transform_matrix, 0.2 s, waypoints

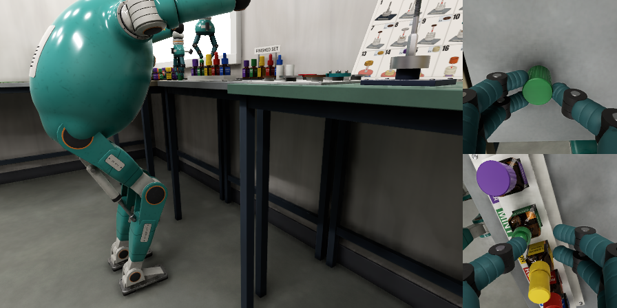R 428 -14 974, -1 1 -100, 97 -26 -1, 24, tips 0 -21 145, 12 21 146, -12 20 146. L 432 272 897, 0 0 -100, -8 -100 0, 19, tips 0 18 145, 12 -19 147, -12 -17 147. Base. Camera -262 -1170 883, 56 78 -28, 81 -58 -2
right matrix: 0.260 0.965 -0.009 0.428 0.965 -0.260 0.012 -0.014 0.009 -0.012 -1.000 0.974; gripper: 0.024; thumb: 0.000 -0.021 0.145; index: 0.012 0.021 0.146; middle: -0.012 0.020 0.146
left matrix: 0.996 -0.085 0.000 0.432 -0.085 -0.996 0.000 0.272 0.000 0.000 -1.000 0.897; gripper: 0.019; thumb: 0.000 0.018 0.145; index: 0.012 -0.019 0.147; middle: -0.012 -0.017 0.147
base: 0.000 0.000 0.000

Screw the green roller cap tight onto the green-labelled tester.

right matrix: 0.262 0.965 0.002 0.430 0.965 -0.262 -0.002 -0.016 -0.002 0.002 -1.000 0.961; gripper: 0.026; thumb: 0.000 -0.023 0.147
left matrix: 0.996 -0.085 -0.001 0.433 -0.085 -0.996 0.000 0.272 -0.001 0.000 -1.000 0.897; gripper: 0.005; thumb: 0.000 0.006 0.140; index: 0.012 -0.009 0.143; middle: -0.012 -0.007 0.144
